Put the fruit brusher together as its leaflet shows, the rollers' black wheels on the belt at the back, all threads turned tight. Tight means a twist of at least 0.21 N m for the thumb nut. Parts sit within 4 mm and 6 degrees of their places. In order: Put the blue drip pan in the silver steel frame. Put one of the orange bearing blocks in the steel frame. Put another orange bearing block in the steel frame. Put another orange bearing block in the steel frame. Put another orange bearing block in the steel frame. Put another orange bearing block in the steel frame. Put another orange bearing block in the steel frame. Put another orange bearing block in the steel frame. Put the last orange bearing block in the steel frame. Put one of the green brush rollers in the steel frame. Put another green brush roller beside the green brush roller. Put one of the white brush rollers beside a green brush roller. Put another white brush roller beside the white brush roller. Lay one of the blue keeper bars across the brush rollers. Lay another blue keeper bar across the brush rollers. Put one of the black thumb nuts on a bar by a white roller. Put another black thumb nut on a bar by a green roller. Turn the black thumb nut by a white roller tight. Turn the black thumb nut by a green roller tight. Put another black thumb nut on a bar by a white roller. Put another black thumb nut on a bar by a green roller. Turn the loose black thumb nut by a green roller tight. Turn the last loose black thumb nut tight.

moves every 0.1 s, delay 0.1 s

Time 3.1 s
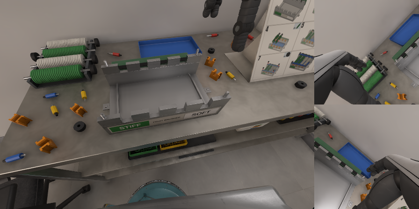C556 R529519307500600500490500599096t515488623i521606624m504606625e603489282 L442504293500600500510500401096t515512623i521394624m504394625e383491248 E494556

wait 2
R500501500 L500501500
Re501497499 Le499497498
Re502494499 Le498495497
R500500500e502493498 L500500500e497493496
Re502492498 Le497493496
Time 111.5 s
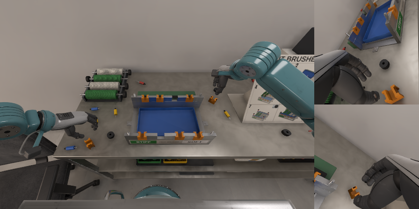C551 R567587346500600500522500598036t515521625i521572625m504572625e614563276 L432606304500600501431501428036t515478624i521428625m504428625e366536240 E500552

L498505486499507500500
L500501496
hold
L500500500
L500502500
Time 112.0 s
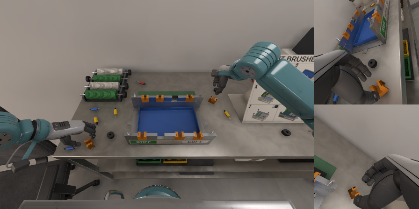C551 R567587346500600500522500598036t515521625i521572625m504572625e614563276 L432608297500600500423501437036t515478624i521428625m504428625e365536233 E500552

L499511500500501500500
L499520500
L500523501
L500521500t500497500i500503500m500503500
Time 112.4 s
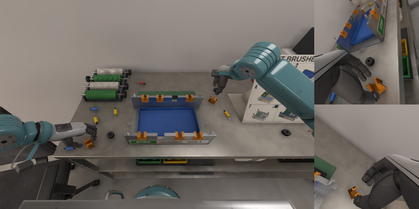C551 R567587346500600500522500598036t515521625i521572625m504572625e614563276 L431613297500600500422500437036t515478624i521428625m504428625e365537235 E500552

L500513500t500495500i500505500m500505500
Lm500505500
Lt500496500i500505500m500505500
Lt500497500i500505500m500505500
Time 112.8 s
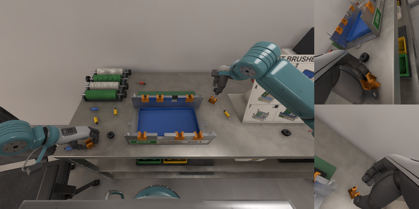C551 R567587346500600500522500598036t515521625i521572625m504572625e614563276 L431619297500600500422500437027t515474624i521432625m504432625e366537239 E500552

Lt500497500i500505500m500505500
Lt500497500i500505500m500505500
Lt500496500i500505500m500506500
Lt500498499i500502499m500501499
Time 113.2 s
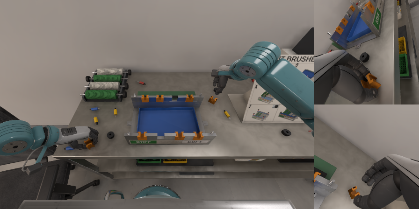C551 R567587346500600500522500598036t515521625i521572625m504572625e614563276 L431618297500600500422500437019t515472624i521437626m504437626e366537239 E500552

Lt501490497i499505498m500502498
Lt501483495i499509497m500504498
Lt501482495i499511497m500506498
L500498500i500512496
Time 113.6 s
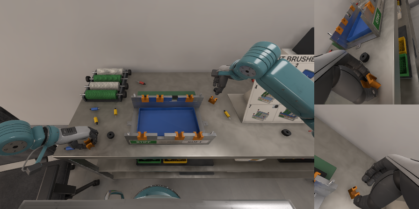C551 R567587346500600500522500598036t515521625i521572625m504572625e614563276 L431618297500600500422500437017t516470624i521438625m504438625e366537239 E500552

L501486502t501483495m501507497
L504473506500499500500
L514467518500496500500
L525467532500493500500
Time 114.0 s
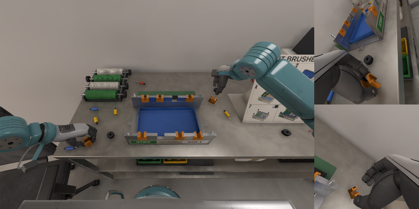C551 R567587346500600500522500598036t515521625i521572625m504572625e614563276 L432613298500600500422501437016t515470624i522439625m504439625e365537237 E500552

L533471541500491500500
L537475544500490500500
L541477540500489500500e524488562
L546476534500489500500e529486559
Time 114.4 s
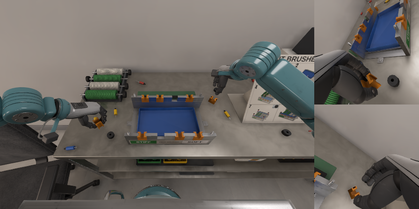C551 R567587346500600500522500598036t515521625i521572625m504572625e614563276 L445600314500600500431500428016t515470624i522439625m505439625e370534257 E500552

L551476523501488500500e533488554
L556477512501487500500e539490552
L558478500500487499500e544489548
L558480491500487499500e550487544
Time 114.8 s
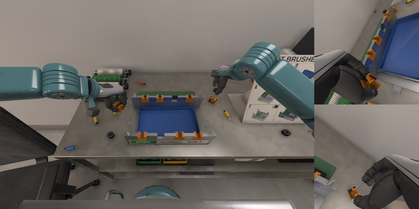C551 R567587346500600500522500598036t515521625i521572625m504572625e614563276 L467590324499600500445500417016t515470624i522439625m505439625e385529282 E500552

L558481485500488500500
L557483481501487500500
L553490473500483499500
L545500464500479499500e573495523
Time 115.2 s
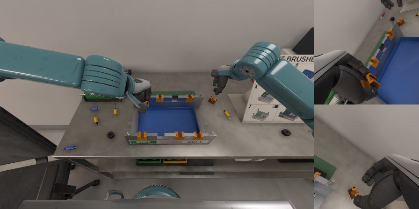C551 R567587346500600500522500598036t515521625i521572625m504572625e614563276 L492581319500600500462500408016t515470624i522439625m505439625e409523299 E500552

L528515457500477500500e567506516
L512528457500477500500t502482495e557518509
L503532471500485500500e537522504
L501527487500493500500e517518502
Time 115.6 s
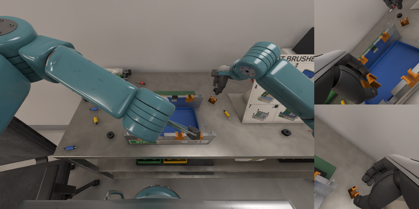C551 R567587346500600500522500598036t515521625i521572625m504572625e613563277 L505587301500600500493500400016t515470624i522439625m505439625e437526307 E500552

L500517496e505511501
hold
hold
hold
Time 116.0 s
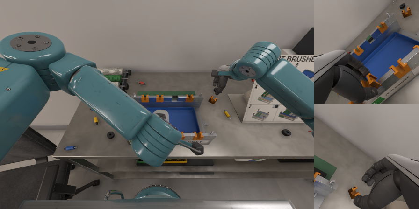C551 R567587346500600500522500598036t515521625i521572625m504572625e614563276 L505595298500600500499500400016t515470624i522439625m505439625e442531307 E500552

L500500501500499500500
L499502503499498499500
L499504502
L499505501
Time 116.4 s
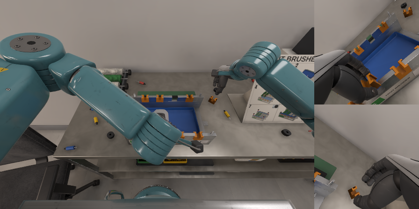C551 R567587346500600500522500598036t515521625i521572625m504572625e614563276 L505595299500600500501500400016t515470624i522439625m505439625e442531307 E500552

L500506500
L500506500
L500505500
L500505500
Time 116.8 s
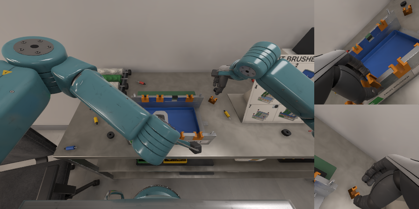C551 R567587346500600500522500598036t515521625i521572625m504572625e614563276 L505598299501600499501499400016t515470624i522439625m505439625e442533307 E500552

L500506500
L500506501
L500505501
L500505500t503482494
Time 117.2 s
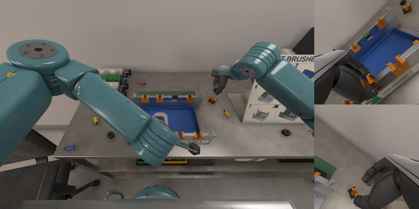C551 R567587346500600500522500598036t515521625i521572625m504572625e614563276 L505600299501600499501499400016t515470624i522439625m505439625e442535307 E500552

L500504500
hold
hold
hold
L500494501
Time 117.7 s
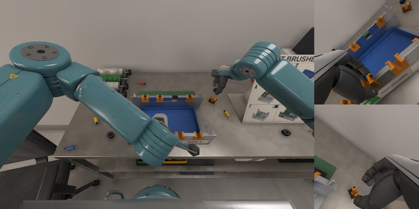C551 R567587346500600500522500598036t515521625i521572625m504572625e614563276 L505601299501600499501499400016t516470624i522439625m505439625e442536307 E500552

L500488501500499500500
L500485500
L500487500e500490500
L500493501
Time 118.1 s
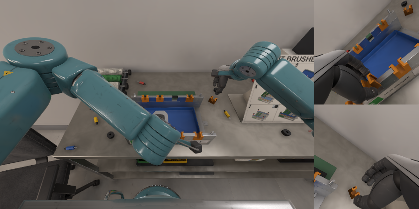C551 R567587346500600500522500598036t515521625i521572625m504572625e614563276 L505596299501600499502499400016t516470624i522439625m505439625e442534307 E500552

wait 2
L500500499
hold
L500500499500502499500
L500501500500503499500
